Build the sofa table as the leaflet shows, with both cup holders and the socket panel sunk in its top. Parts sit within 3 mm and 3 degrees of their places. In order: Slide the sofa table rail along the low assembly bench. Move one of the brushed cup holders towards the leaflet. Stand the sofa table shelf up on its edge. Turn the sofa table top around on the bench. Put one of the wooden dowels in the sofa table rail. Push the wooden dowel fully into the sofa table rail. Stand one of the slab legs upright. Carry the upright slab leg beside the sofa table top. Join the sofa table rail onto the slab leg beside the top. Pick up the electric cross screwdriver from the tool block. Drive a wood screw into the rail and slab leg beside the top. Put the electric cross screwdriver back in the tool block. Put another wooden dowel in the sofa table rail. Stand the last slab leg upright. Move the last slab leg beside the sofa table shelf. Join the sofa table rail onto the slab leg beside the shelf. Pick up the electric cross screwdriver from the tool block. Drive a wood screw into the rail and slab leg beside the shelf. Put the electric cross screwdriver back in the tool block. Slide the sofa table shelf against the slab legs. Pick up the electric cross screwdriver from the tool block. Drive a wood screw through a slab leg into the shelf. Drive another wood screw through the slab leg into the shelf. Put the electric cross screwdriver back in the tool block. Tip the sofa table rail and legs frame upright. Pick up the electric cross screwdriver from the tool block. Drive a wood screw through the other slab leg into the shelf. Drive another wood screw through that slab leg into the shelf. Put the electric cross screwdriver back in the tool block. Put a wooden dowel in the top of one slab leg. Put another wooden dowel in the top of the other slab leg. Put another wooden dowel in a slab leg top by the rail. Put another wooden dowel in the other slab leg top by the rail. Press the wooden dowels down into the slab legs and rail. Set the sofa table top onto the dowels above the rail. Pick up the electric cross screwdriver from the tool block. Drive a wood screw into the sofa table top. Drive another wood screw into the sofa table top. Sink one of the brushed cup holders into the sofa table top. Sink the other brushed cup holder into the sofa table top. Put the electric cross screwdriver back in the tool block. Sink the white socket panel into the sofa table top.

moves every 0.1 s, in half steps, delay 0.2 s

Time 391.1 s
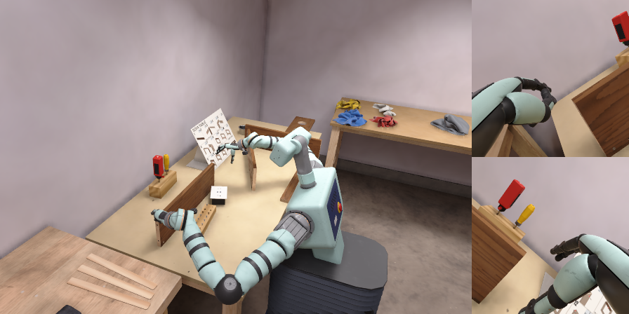C528 R490716657462592505415463537081t513490603i518589604m503588605e596701667 L429717515479588543585538464000t528435579i524408602m505466554e499711431

R504458499501500503500e500470494 L505458497e508438496
R507448498e499462489 L506446496501500503500e509432499
R505454497e495466488 L505452497e507442504
R500468500e494474487 L500468500e503454509
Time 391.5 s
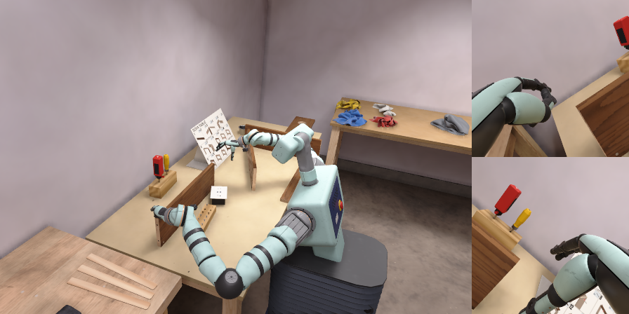C528 R490711657461592505415462536081t513489603i518589604m503589605e597697666 L429712515479588543585538463000t528435579i524408602m505466554e500703429

R496488501499500497500e492486491 L496486501499500497500e501472509
R497504501e491502495 L497502501e498492508
L499504502
hold
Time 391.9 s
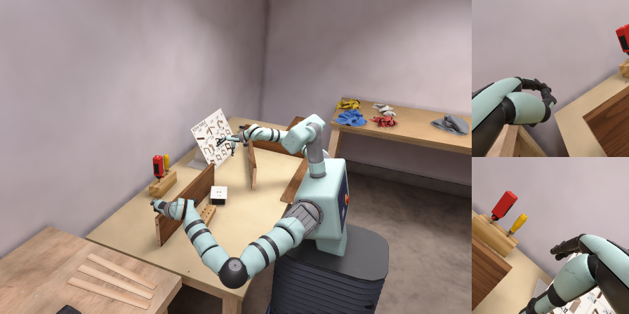C528 R490704656462592505415463536081t513489603i518589604m503589605e597690664 L429705515480588543585538463000t528435579i524408602m505466554e502692430

R503492499
L505494497
B497499500
B487496501
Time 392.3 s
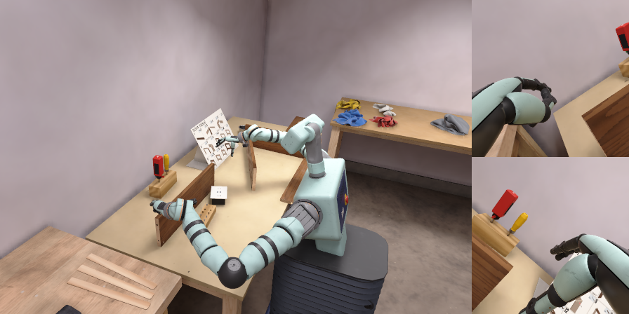C528 R489705657462592505415463536081t513489603i518589604m503589605e597691664 L428705515480588543585538463000t528435579i524408602m505466554e502692430

B475493502
B471491502
B476492501
hold
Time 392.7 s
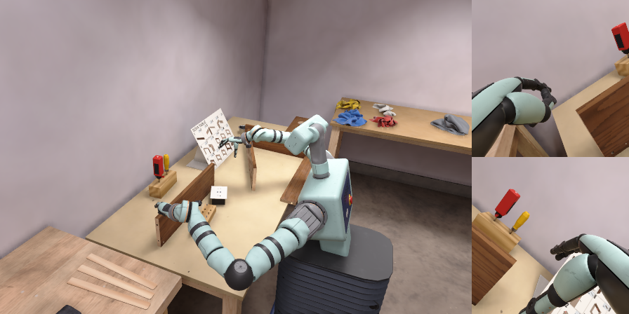C528 R496705655462592505414463536081t513489603i518589604m503589605e603691663 L436706513480588543585537464000t528435579i524408602m505466554e508692428

hold
hold
hold
hold
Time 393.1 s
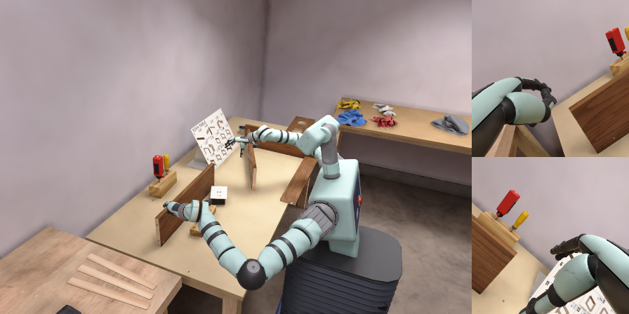C528 R501705655462592504414463536081t513489603i518589604m503589605e608692662 L441706513480588543585537464000t528435579i524408602m505466554e514692429

hold
hold
hold
hold
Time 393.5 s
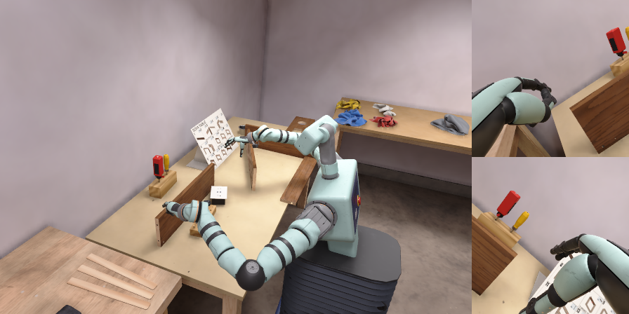C528 R502704655461592505415462536081t513489603i518589604m503589605e609691662 L441705513479588543585538464000t528435579i524408602m505466554e515692428

hold
R499496491500500500500t500503501i500497501m500497500 L511492493
R489498482501500498500t500508501i500491501m500491500 L519488487497500501500
R476502469499500496500t500511501i500489501m500488500 L526484479496498501500
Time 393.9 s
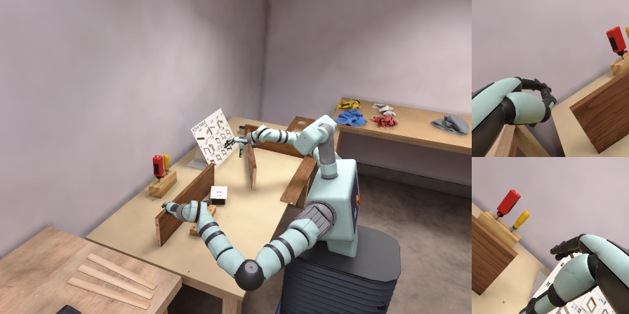C528 R501705655462592505414463536081t513490603i518589604m503589605e608691662 L441705513479588543585537464000t528435579i524408602m505466554e514692428

R465504457500500494500t500512500i500488500m500488500 L535480469494498500500
R455506443501502492500t500511500i500489500m500488500 L546474460492498499500
R448506435499502491500t500502500i500499500m500499500 L553470454490498499500
R454504441498500493500t500512500i500493500m500495500 L550474457492498499500
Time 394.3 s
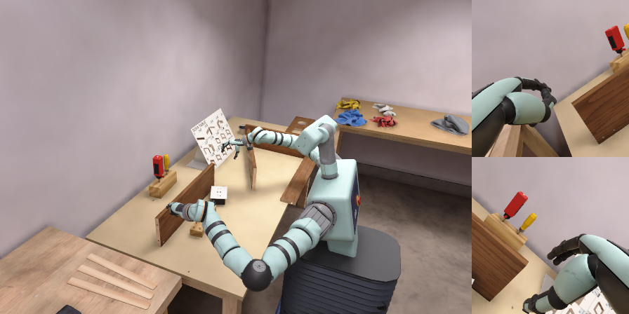C528 R496706648465594504413466536064t513501605i518577605m503577605e600693661 L446703508478589540586537464000t528435579i524408602m505466554e519686423

R463502452500500494500t500505500i500496500 L541478463494498500500e549422480
R467502458500500494500t500508500i500495500 L538480472492498499500e536458486
R461504452500500494500t500499500i500499500 L545478471492498498500e526526479
R448508439501502492500 L556472457492498498500
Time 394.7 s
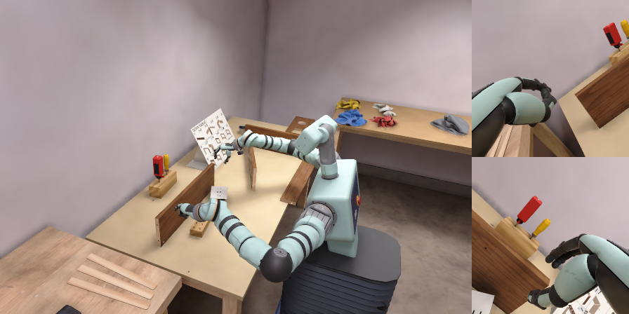C528 R484708635472596504411472537046t513511605i518569606m503570605e584695655 L457697499477592533586535463000t528435579i524408602m505466554e531668416

R440506426499502491500 L560466446489498501500
R439506421499500489500 L565466443487498500500
R441508424501500490500 L566466446488496498500
R440508426499502491500 L565464449488496498500
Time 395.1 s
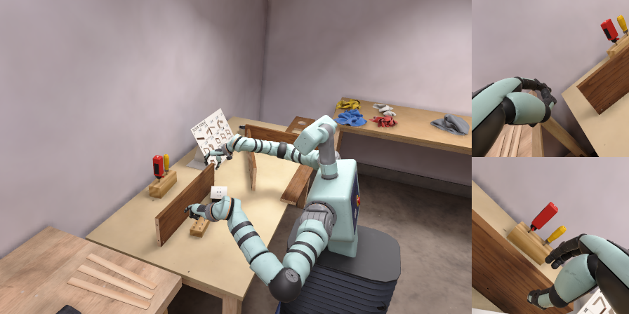C528 R472710620479598504410479538046t513510605i518568606m503569605e568695645 L468692489477594526587532462000t528435579i524408602m505466554e537680410

R439508428499502491500 L564466451485498499500
R441508428499500491500 L562468453487498500500
R448506435500500494500 L556470457490498499500
R457506446500500494500 L548474463490498497500
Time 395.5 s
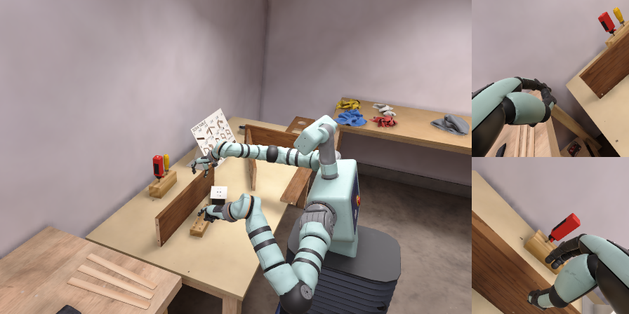C528 R458713604488599503409488539046t513510605i518568606m503569605e552692627 L482685477476595517588529462000t528435579i524408602m505466554e545688406

R467504460499500496500 L538480472492498498500
R479500474 L526484483494498498500
R490498486500502500500 L516490490
R497498497 L509494497498500499500
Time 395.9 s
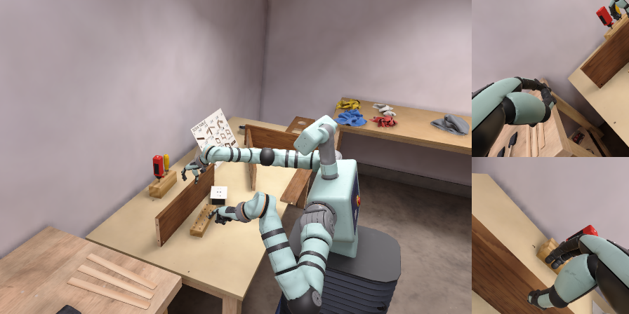C528 R449714592494600503408493539046t513510605i518568606m503569605e543686609 L491680469476596512589527462000t528435579i524408602m505466554e551690404

R502498501499500502500
hold
hold
R504496501
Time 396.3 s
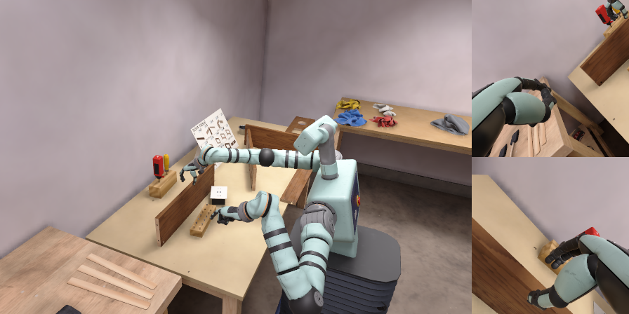C528 R447715591494600503408493539046t513510605i518568606m503569605e542685605 L493680468476597510589526462000t528435579i524408602m505466554e552690404

L502496501
L503494503
hold
hold
hold
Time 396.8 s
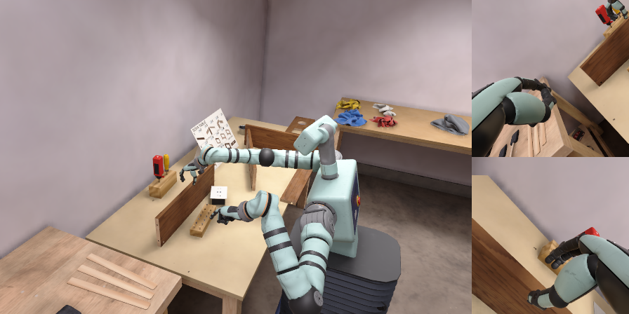C528 R447715591494600503408493539046t513510605i518568606m503569605e542685605 L492679468476597510589526462000t528435579i524408602m505466554e552689404

R504504501
R504514501
R504526501
R504534501
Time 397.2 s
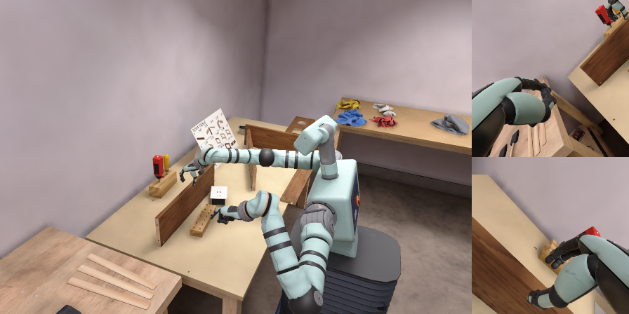C528 R447716591493600503408493539046t513510605i518568606m503569605e542686605 L493679468476597510589526462000t528435579i524408602m505466554e552689404

R504540501
R504538501
R504528501
R504516501
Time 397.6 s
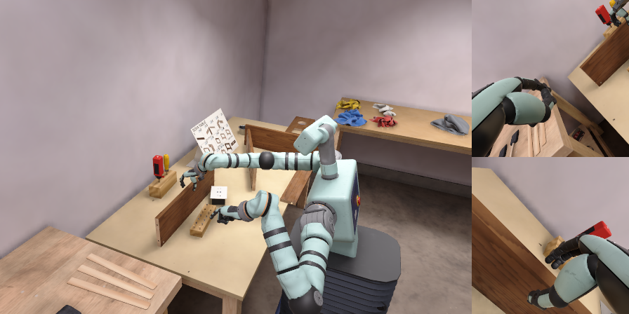C528 R447725591494600503408493539046t513510605i518568606m503569605e542690605 L492679468476597510589526462000t528435579i524408602m505466554e552689404

R504508499
R506500500
hold
R504496501
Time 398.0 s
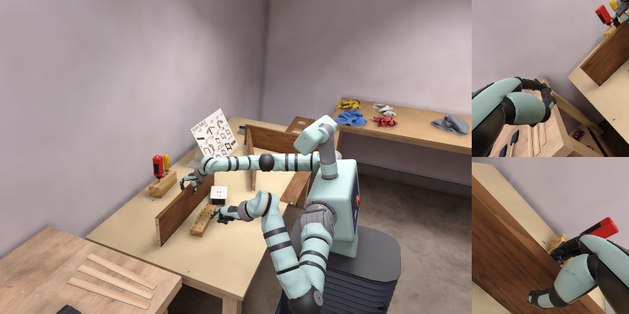C528 R447729591494600503408493539046t513510605i518568606m503569605e542692605 L492679468476597510589526462000t528435579i524408602m505466554e552689404

hold
Rt500502500i500497500m500497500
Rt500505500i500495500m500495500
Ri500495500m500495500
Rt500505500i500494500m500495500
Rt500504500i500494500m500495500
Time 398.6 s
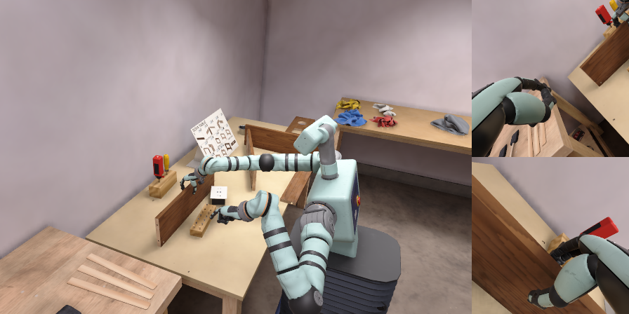C528 R447728591494600503408493539042t513512605i518566606m503567605e543692605 L492679468476597510589526462000t528435579i524408602m505466554e552689404

Rt500504500i500494500m500495500
Rt500505500i500494500m500495500
Rt500505500i500494500m500495500
Rt500505500i500494500m500495500
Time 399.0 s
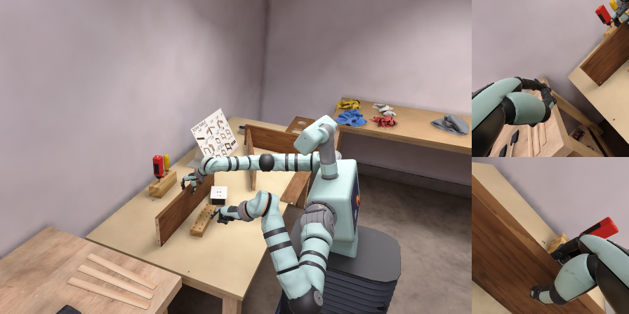C528 R447728591494600503408493539030t513517605i518558606m503560605e543692605 L492679468476597510589526462000t528435579i524408602m505466554e552689404

Rt500505500i500493500m500495500
Rt500505500i500498500m500495500
Rt499501500m500495500
Ri500500499m500494500
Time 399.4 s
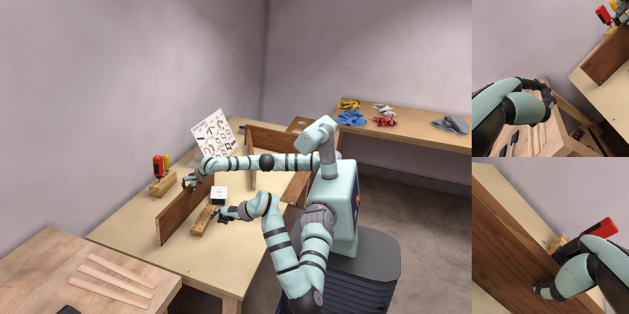C528 R447728591494600503408493539018t513522605i518552606m504554605e543692605 L492679468476597510589526462000t528435579i524408602m505466554e552689404

Rt500509498i500491498m500498499
Rt501518494i499487496m500496497
Rt502524491i499484494m500495496
Rt502523492m500494497
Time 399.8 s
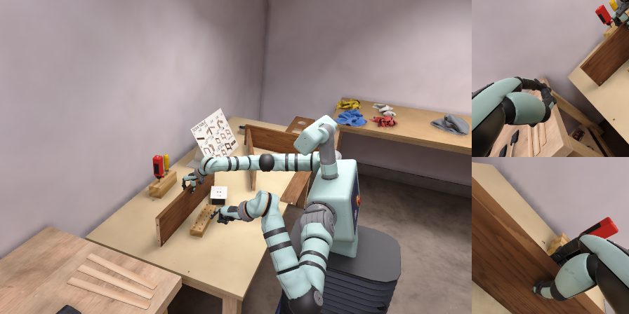C528 R447728591493600503408493539016t513522605i518551606m503551606e543692605 L492679468476597510589526462000t528435579i524408602m505466554e552689404

hold
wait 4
R508496502
hold
R505494504
